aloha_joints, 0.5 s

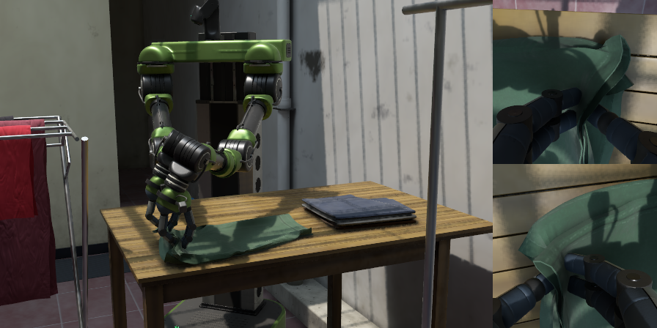R joints -35 52 56 -32 -102 -105, 647 125 852, -10 11 -99, -64 75 15, 1, tips 0 -20 143, 12 -2 144, -12 -2 145. L joints 3 54 53 25 -87 130, 770 230 853, -10 11 -99, 64 -75 -15, 0, tips 0 15 145, 12 -2 147, -12 -3 147. Torso joints 473. Base. Camera 2057 913 1328, -92 -35 -18, -36 93 -1
[0.055, 0.943, 0.918, 0.430, -1.513, 2.271, 0.00, 0.000, 0.015, 0.145, 0.012, -0.002, 0.147, -0.012, -0.003, 0.147, -0.604, 0.911, 0.979, -0.560, -1.788, -1.827, 0.01, 0.000, -0.020, 0.143, 0.012, -0.002, 0.144, -0.012, -0.002, 0.145, 0.473, 0.000, 0.000, 0.000]

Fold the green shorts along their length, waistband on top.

[0.089, 0.912, 1.080, 0.467, -1.619, 2.296, 0.00, 0.000, -0.003, 0.138, 0.012, 0.011, 0.140, -0.012, 0.011, 0.141, -0.649, 0.934, 1.035, -0.616, -1.865, -1.844, 0.00, 0.000, -0.009, 0.140, 0.012, -0.011, 0.140, -0.012, -0.012, 0.140, 0.473, 0.000, 0.000, 0.000]
